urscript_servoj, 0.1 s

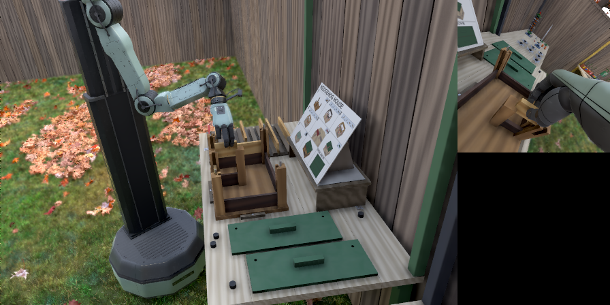R joints -42 9 103 -38 -96 64, 522 239 215, 4 -2 -100, 85 -52 5, 6, tips 19 43 148, 31 68 150, 8 68 149, -13 51 67. Torso joints 795. Base. Camera 1602 -486 897, -72 48 -49, 60 80 -9
servoj([-0.7410, 0.1527, 1.7891, -0.6629, -1.6829, 1.1209])
rq_move(242)
set_thumb([0.019, 0.043, 0.148])
set_index([0.031, 0.068, 0.150])
set_middle([0.008, 0.068, 0.149])
set_ring([-0.013, 0.051, 0.067])
set_torso([0.795])
set_base([0.000, 0.000, 0.0000])

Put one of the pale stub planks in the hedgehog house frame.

servoj([-0.7411, 0.1501, 1.7777, -0.6618, -1.6724, 1.1296])
rq_move(255)
set_thumb([0.022, 0.071, 0.137])
set_index([0.028, 0.054, 0.144])
set_middle([0.007, 0.054, 0.142])
set_base([0.000, 0.000, 0.0002])
